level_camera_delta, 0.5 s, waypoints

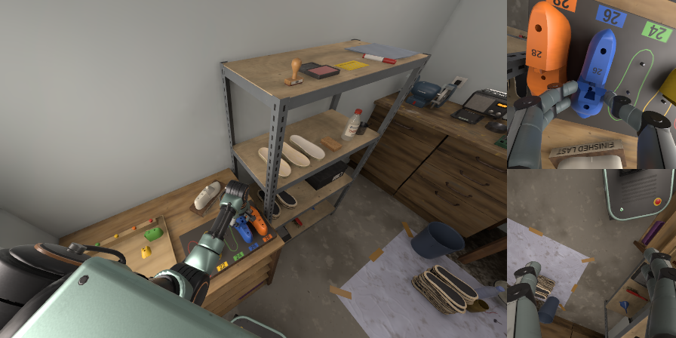R 308 743 -57, 10 100 -3, -87 10 48, 126, tips 0 -75 146, 12 74 147, -12 74 147. L -55 751 402, 1 100 4, -71 3 -70, 36, tips 0 23 145, 12 -25 148, -12 -35 147. Base. Camera 1680, 0 72 70, 100 0 0

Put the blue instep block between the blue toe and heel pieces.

R499500500500500500500i500500500m500500500 L500510498504498497485t500492498i500510498m500499500 B500500501
